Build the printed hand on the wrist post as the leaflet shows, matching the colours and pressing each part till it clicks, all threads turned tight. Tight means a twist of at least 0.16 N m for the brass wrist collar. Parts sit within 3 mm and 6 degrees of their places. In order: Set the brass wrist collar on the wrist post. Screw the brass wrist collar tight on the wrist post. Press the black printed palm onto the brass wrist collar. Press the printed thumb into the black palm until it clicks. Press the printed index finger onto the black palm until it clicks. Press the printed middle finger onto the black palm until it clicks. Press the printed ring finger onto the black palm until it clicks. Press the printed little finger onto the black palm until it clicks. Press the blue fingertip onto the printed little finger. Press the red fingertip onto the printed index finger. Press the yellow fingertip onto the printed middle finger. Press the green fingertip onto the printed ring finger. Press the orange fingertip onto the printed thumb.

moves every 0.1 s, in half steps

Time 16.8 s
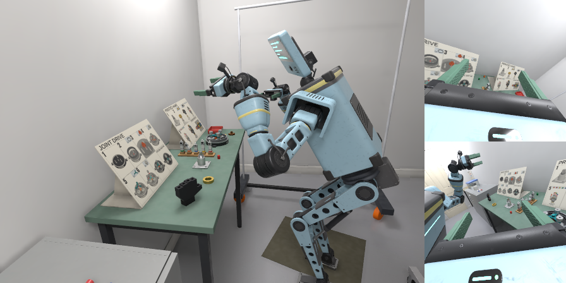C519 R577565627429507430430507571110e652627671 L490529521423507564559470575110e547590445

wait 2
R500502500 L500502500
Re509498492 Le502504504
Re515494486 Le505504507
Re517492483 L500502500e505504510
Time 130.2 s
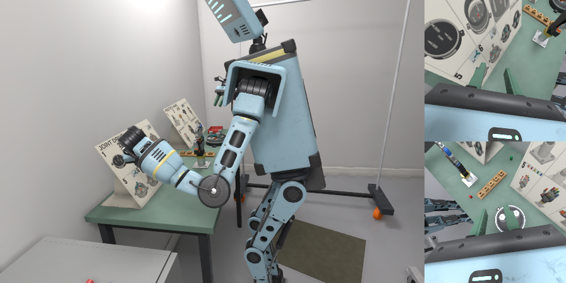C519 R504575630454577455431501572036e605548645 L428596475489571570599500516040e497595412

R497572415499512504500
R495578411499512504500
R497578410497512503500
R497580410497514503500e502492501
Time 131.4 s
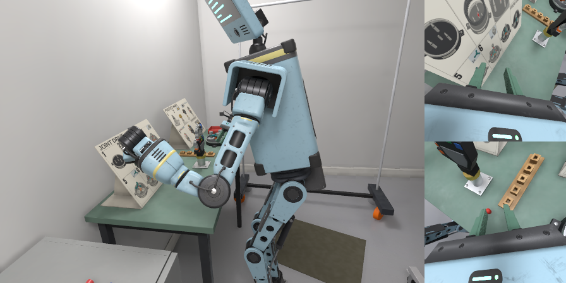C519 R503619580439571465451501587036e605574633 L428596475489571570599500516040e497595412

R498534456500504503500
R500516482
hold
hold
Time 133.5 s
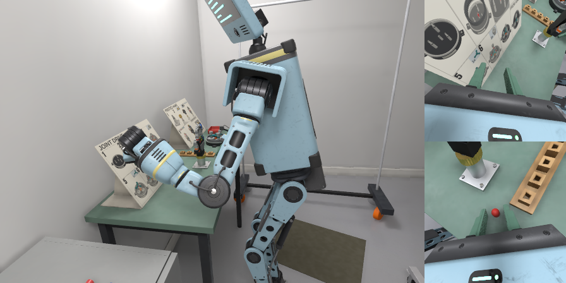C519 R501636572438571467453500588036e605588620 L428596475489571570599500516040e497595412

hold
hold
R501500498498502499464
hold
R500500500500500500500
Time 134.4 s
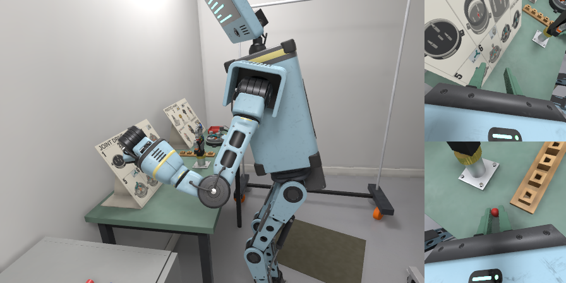C519 R501635572438571466453501588016e605589620 L428596475489571570599500516040e497595412

R490434478503484497500e462490531
R480410459504472495500e429496539
R475398441504460495500e396506537
R474390432504452495500
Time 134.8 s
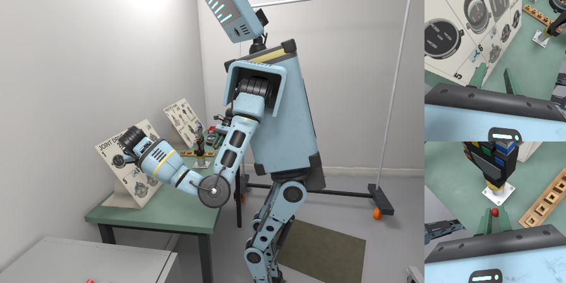C519 R497615562449573455433500574016e591588627 L428596475489571570599500516040e497595412

R473386431501450496500
R474384429500450497500
R474386429497452500500
R473384431496452502500
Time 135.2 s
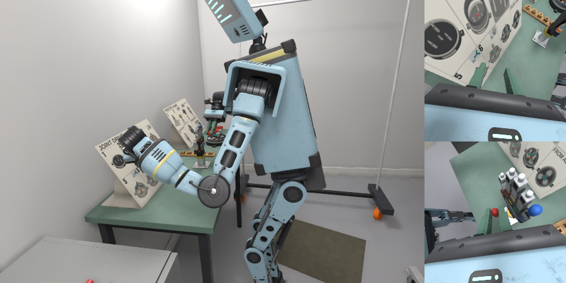C519 R491590547469573440411500546016e559590627 L428596475489571570599500516040e497595412

R473388434494454500500
R479408445494460500500
R486432458496472502500
R493464478496486502500
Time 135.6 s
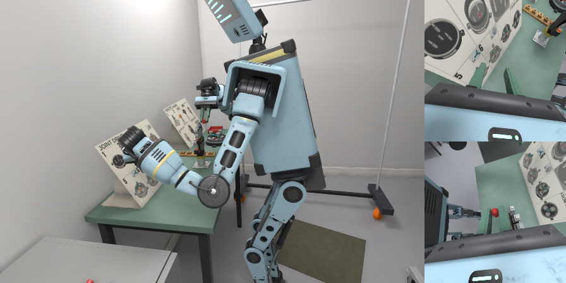C519 R487572536485571431402500521016e532583620 L428596475489571570599500516040e497595412

R498488493
hold
hold
hold
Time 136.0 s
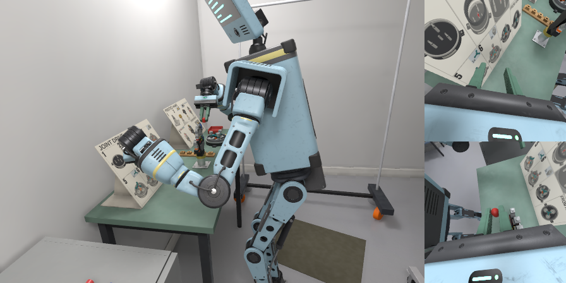C519 R487572536486570430402501521016e531583620 L428596475489571570599500516040e497595412

R473506519
R448512535
R450516533
R463518524502502501500
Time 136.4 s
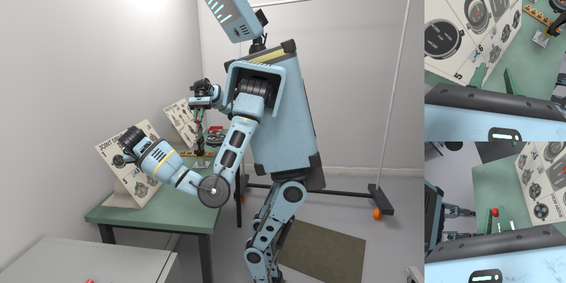C519 R478575542486570430402501521016e531582621 L428596475489571570599500516040e497595412

R480522514
R492524506
R499524502
R500524500
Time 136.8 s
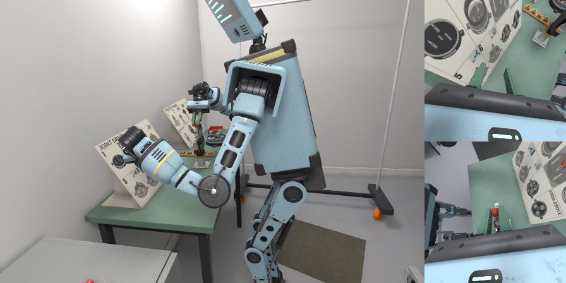C519 R476579543485570430402500521016e533583621 L428596475489571570599500516040e497595412

R500516500
hold
hold
hold
R499514502
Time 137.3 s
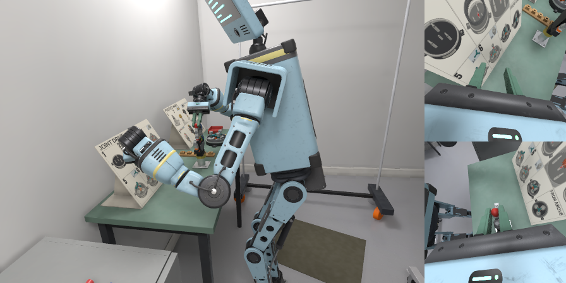C519 R476580543485570430402500521016e534584621 L428596475489571570599500516040e497595412

R499520502
R500522503
R500516503
R499510502
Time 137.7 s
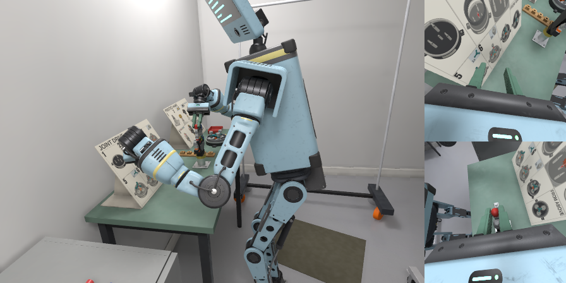C519 R476582543484569430402500521016e535584621 L428596475489571570599500516040e497595412

R499506502
R499502502
R500498503
hold
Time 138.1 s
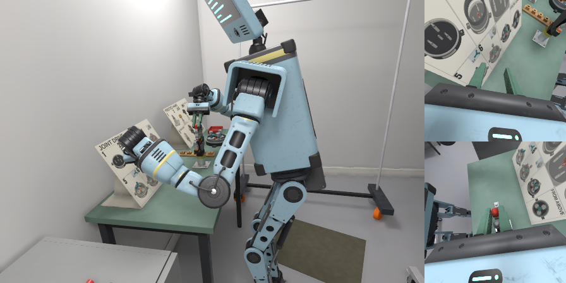C519 R476582543485570431402500521016e534584621 L428596475489571570599500516040e497595412

hold
R499498502500500500514
hold
hold
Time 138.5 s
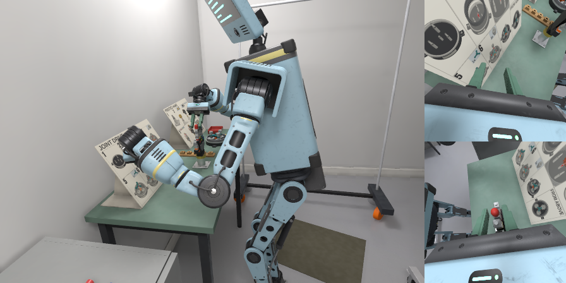C519 R476581543485570431402500521030e534584621 L428596475489571570599500516040e497595412

hold
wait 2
R503472505500502500500
R507448519501506498500
R519458557507518495500e516476533
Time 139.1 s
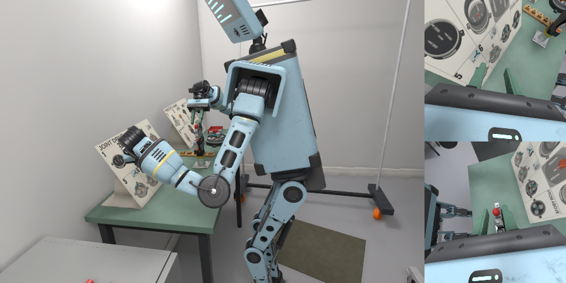C519 R477576545484571431403500523030e533581623 L428596475489571570599500516040e497595412

R532482597511532491500
R541496621511540491500
R543502630509542492500
R543506633508544494500
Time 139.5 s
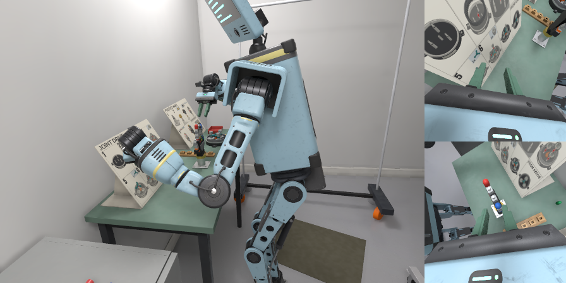C519 R485573569471577444413503549030e551575637 L428596475489570570599500516040e497595412

R543510630508544494500e635458549
R539516616507542495500e628460532
R532520600506538500500e616462519
R530526593506534500500e597494495
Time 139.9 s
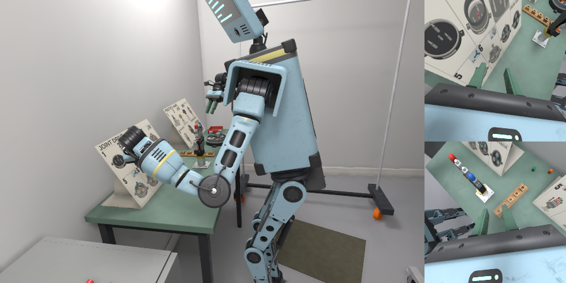C519 R493576594458581459433502574030e579566645 L428596475489570570599500516040e497595412

R529530592503534500500e576540468
R529538592503536500500e568554456
R529550597503538500500e569552449
R534562607504544501500e571550440
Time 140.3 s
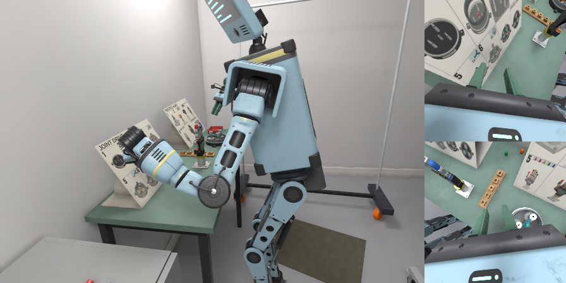C519 R500584615448581474455500589030e595575636 L428596475489570570599500516040e497595412

R536576611503548503500e567552429
R537584609502548504500e559552424
R536586608502546507500e549548423
R535590605501546508500e536546425
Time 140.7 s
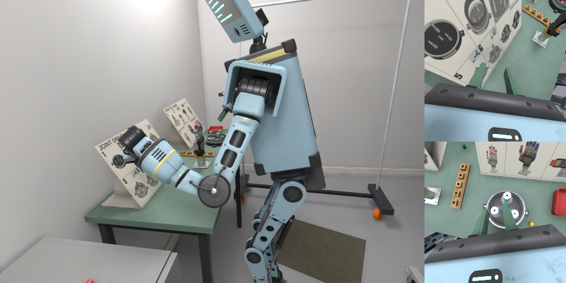C519 R508601639440580495488498599030e608586621 L428596475489571570599500516040e497595412

R535588605499546513500e522544429
R534588604498544514500e508542436
R529578592498538514500
R522560572499530513500
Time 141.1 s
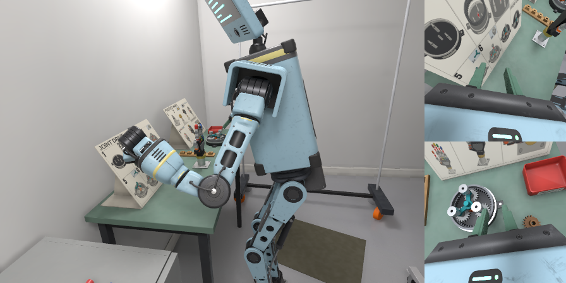C519 R515618662434573514520499598030e611594608 L428596475489571570599500516040e497595412

R514542544501520508500
R505520518500510503500
R500506503
hold
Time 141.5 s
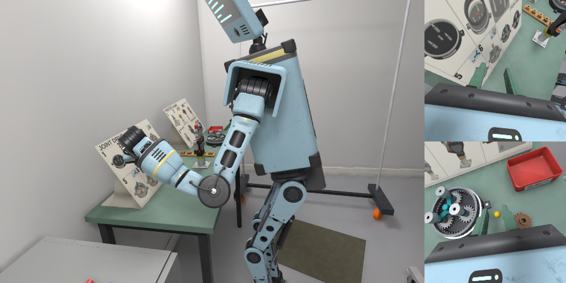C519 R518623668433571521529500596030e610596605 L428596475489571570599500516040e497595412

hold
hold
hold
R493524499
R487546499
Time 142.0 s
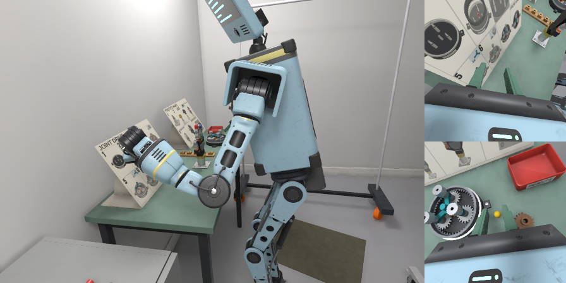C519 R517627668433571520529500596030e610596605 L428596475489571570599500516040e497595412

R489550501
R492540501
R497534497
R500526500
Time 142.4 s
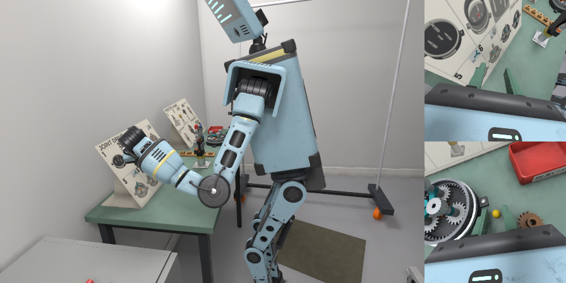C519 R515635668433571521529500596030e607598603 L428596475489571570599500516040e497595412

R500514500
hold
R500504500500500500470
hold
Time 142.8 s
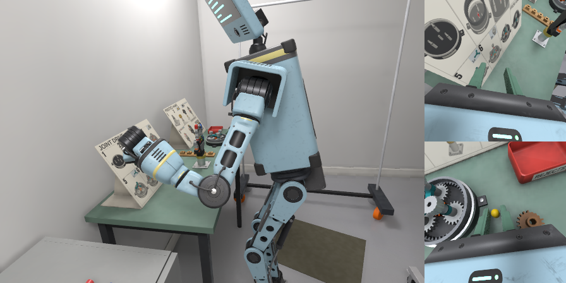C519 R516636668433571521529499596017e607599603 L428596475489571570599500516040e497595412

hold
hold
hold
hold
R498474487498494499500
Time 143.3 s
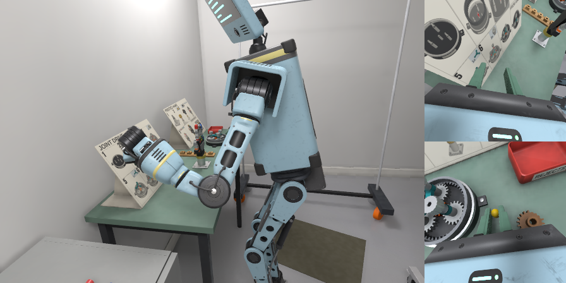C519 R516636668432571521529499596016e607599603 L428596475489571570599500516040e497595412

R494442476500488494500e511486518
R490412460501478490500e514474533
R488398441501468487500
R487388433501462487500
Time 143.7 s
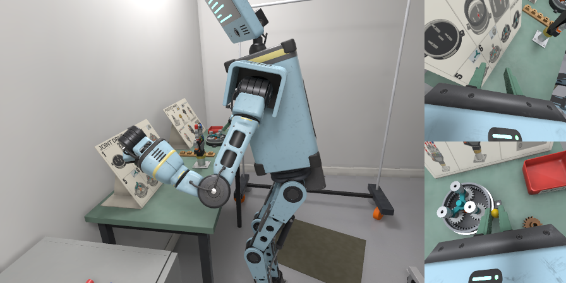C519 R513619659435575511514497599016e610593610 L428596475489570570599500516040e497595412

R488390431501462487500
R485388432501460490500
R484390427499460492500
R483396422498458493500
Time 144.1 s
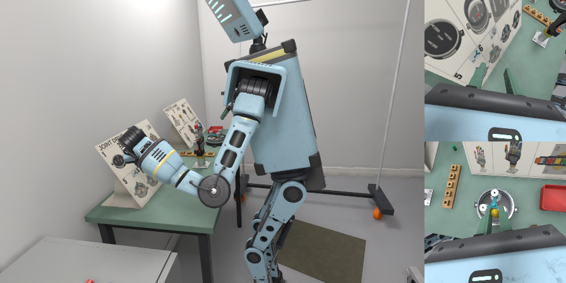C519 R510595643440580493485497599016e609582624 L428596475489571570599500516040e497595412

R481402412497456495500
R479412399497454495500
R475426388497454497500
R472442380496454499500
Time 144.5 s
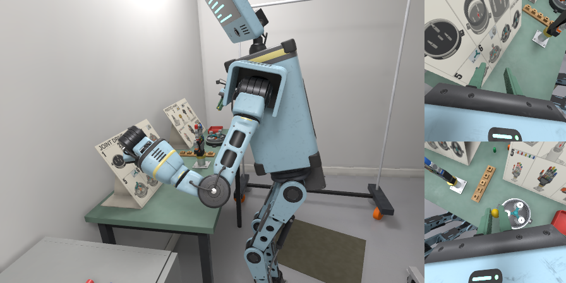C519 R506576622449582474453499588016e600569638 L428596475489571570599500516040e497595412

R472458380496456499500
R478474401496466499500
R485488426494476500500
R486494437496480502500
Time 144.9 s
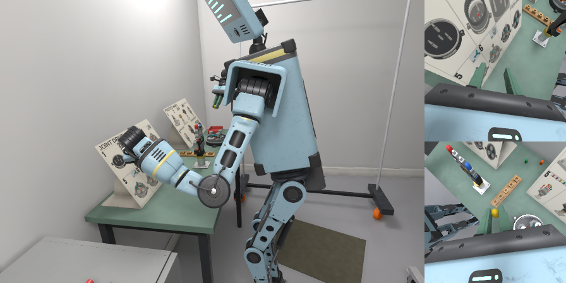C519 R501571600459582459432502573016e591553648 L428596475489571570599500516040e497595412

R486496440496482502500e455490512
R482496429496478502500e428540501
R477498411495472503500
R475496401495470503500
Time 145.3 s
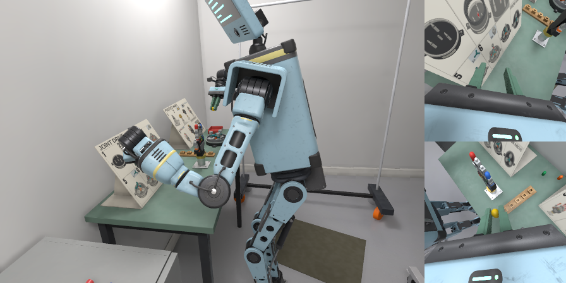C519 R497570585466580451420503560016e575558648 L428596475489571570599500516040e497595412

R474496387493468505500
R472498374491464508500
R471498369489462509500
R473498376491464508500
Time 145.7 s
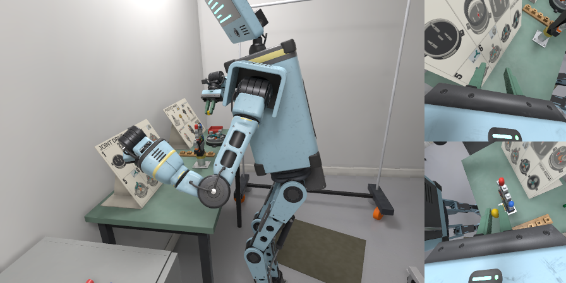C519 R492570558477575438407502537016e548572638 L428596475489571570599500516040e496595412

R479498399492472506500
R484498427492480506500
R492498461495490503500
hold
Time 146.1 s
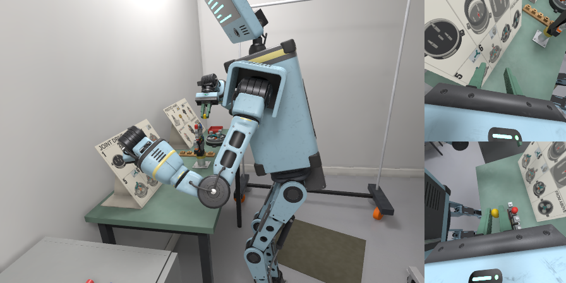C519 R488569542485571431402500521016e534576628 L428596475489571570599500516040e496595412

hold
hold
hold
R473506516
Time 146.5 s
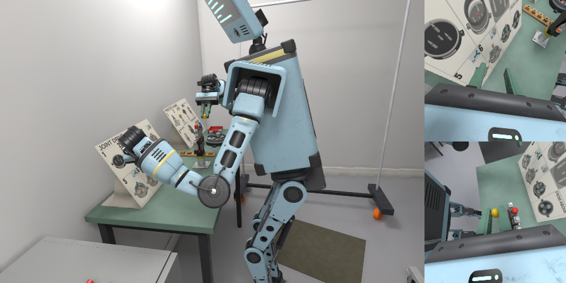C519 R488569542485571431402500522016e534576628 L428596475489571570599500516040e497595412

R448514532
R448518532
R462520522
R480522511
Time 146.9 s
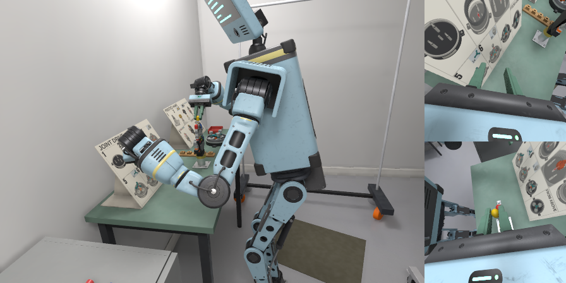C519 R478573548485571431402501521016e534576628 L428596475489571570599500516040e497595412

R493524505
R497524503
R499524502
R500516500
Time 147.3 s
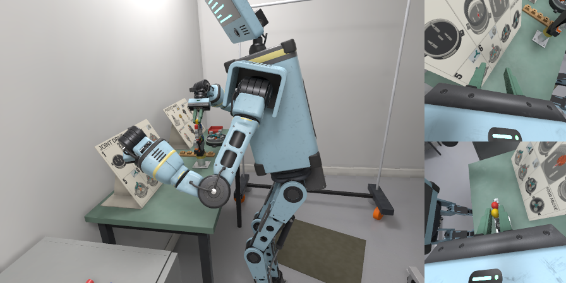C519 R477577548485570430402500521016e536578628 L428596475489571570599500516040e497595412

hold
hold
hold
R499514502
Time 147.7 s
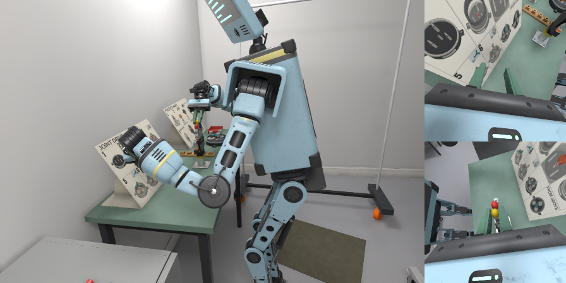C519 R477578548485570430402500521016e536578628 L428596475489571570599500516040e497595412

R499520502
R499522502
R499516502
R499512502
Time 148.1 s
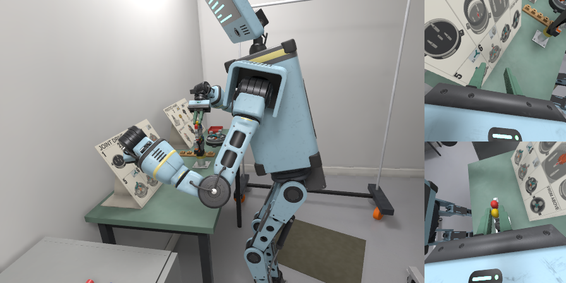C519 R477579548484569430402500521016e537579628 L428596475489571570599500516040e497595412

R499506502
R499502502
R499500502
R499498502
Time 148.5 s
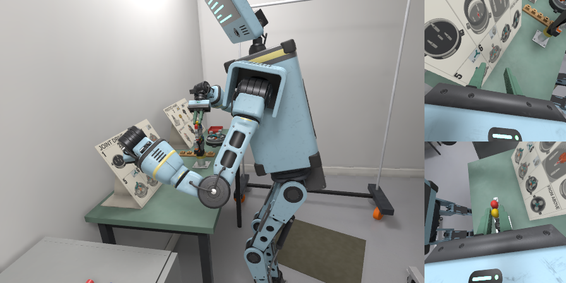C519 R477579548485571431402501521016e537578628 L428596475489571570599500516040e497595412

hold
hold
R499498502500500500514
hold
hold
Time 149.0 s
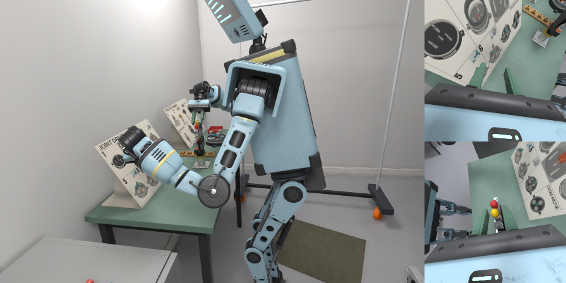C519 R477579548485571431402501521030e536578628 L428596475489571570599500516040e496595412

hold
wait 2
R494474500500504500500
R483450504501508498506
R443458514507522495500
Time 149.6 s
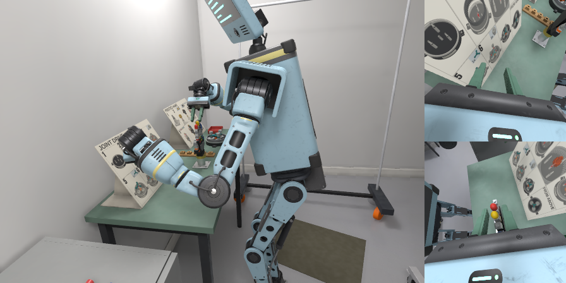C519 R476573549483571432403501524035e533575628 L428596475489571570599500516040e497595412

R404484525512538492500
R385514540514550491500
R385542553514558491500
R402570566511560494500
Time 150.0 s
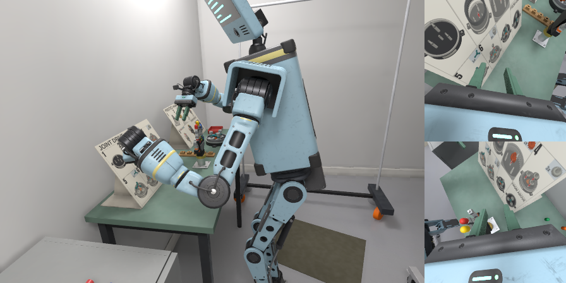C519 R453576557468579447417504556036e524570625 L428596475489571570599500516040e497595412

R423588573508558497500
R432598578507558498500e522534490
R434598578506558500500
R434600578505558504500
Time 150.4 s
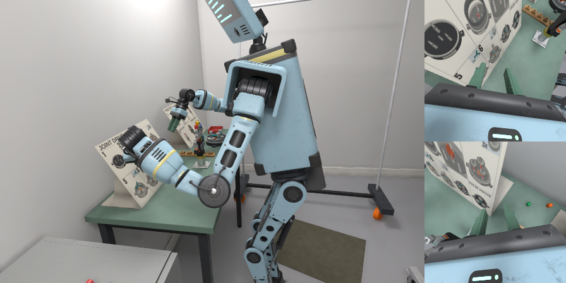C519 R437595573452582469449502586036e527576622 L428596475489571570599500516040e497595412

R437600578502556507500
R437598578501556508500
R440594575501554511500
R450578560501544511500
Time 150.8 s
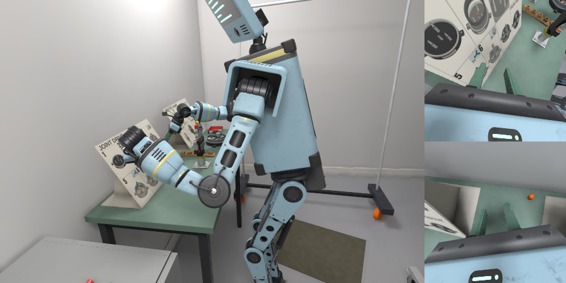C519 R423616589440579492488500599036e528583616 L428596475489571570599500516040e497595412

R463558545499532510500
R482532524500518506500
R496512507
hold
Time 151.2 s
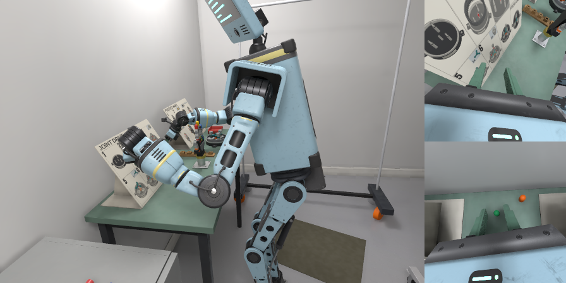C519 R418624595436577502503500600036e527585612 L428596475489571570599500516040e497595412

R502502501
hold
hold
hold
R494522498
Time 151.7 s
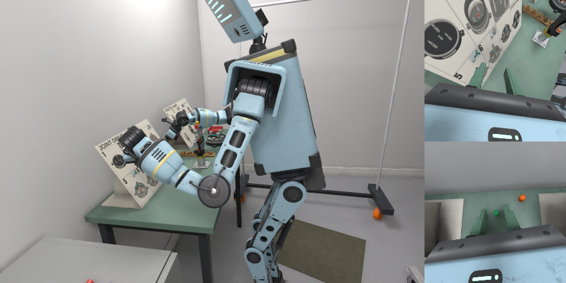C519 R418624595436577502503500600036e527586612 L428596475489571570599500516040e497595412

R490542496
R491548498500502500500
R494540498
R498532499
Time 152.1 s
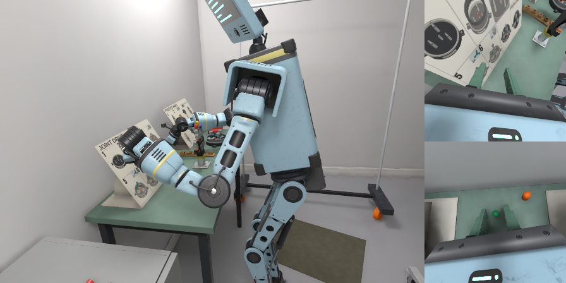C519 R416633595436577503504500600036e526587609 L428596475489571570599500516040e497595412

R500524500
hold
R500504500
hold
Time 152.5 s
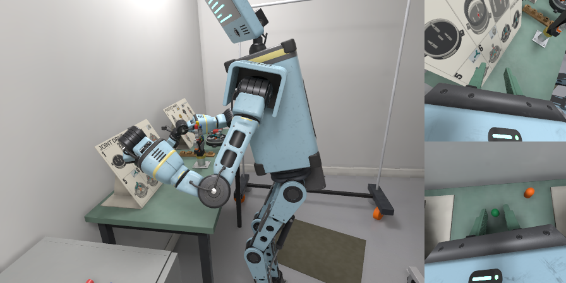C519 R416637595436577503504500600036e526588608 L428596475489571570599500516040e497595412

R500500500500500500464
hold
hold
hold
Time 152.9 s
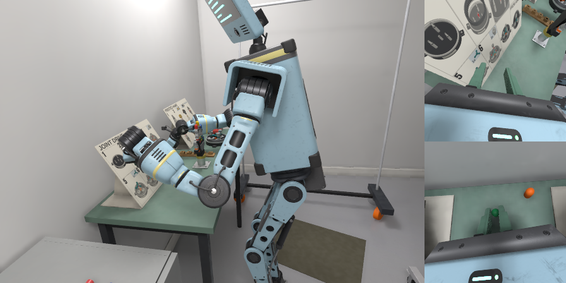C519 R416637595436577503504500600016e526588608 L428596475489571570599500516040e497595412

hold
hold
R511474494501494498500
R525446487501486496500
R548428478502474491500
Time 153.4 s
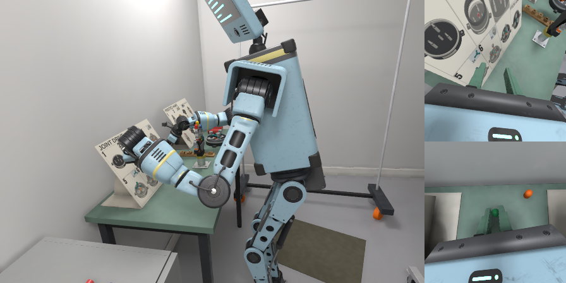C519 R420629593437578499497499600016e528587611 L428596475489571570599500516040e497595412

R570420468502462489500
R581414462502456489500
R585412460502454489500
R584412459501454490500
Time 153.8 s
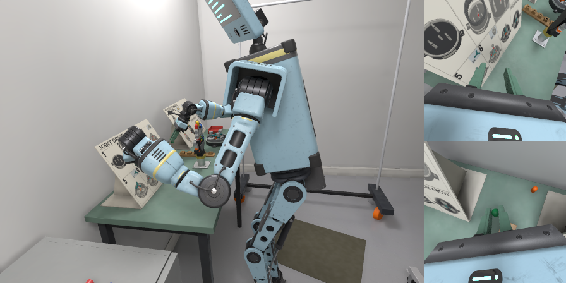C519 R437610585446582482465498594016e534581624 L428596475489570570599500516040e497595412

R584410459499452492500
R585412460498452493500
R585410460498452496500
R585412455497452497500
